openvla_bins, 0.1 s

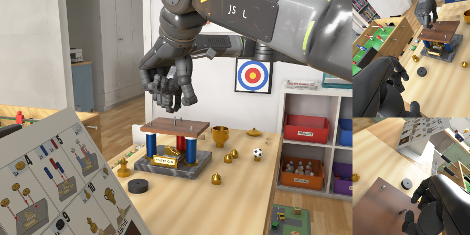R -9 -11 925, 0 98 18, -37 17 -91, 6, tips 17 31 106, 18 63 108, 6 43 74, -10 40 66, -21 39 60. L 1 -24 592, 12 94 32, 53 22 -82, 28, tips 16 -17 107, 16 -76 108, 6 -44 74, -10 -40 66, -21 -39 60. Base. Camera 1125, 0 -97 -25

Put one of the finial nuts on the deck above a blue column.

127 128 128 128 128 128 18 128 128 128 128 128 128 128 128 128 128 128 128 128 128 128 128 128 128 128 128 128 73 128 128 128 128 128 128 128 128 128 128 128 128 128 128 128 128 128 128
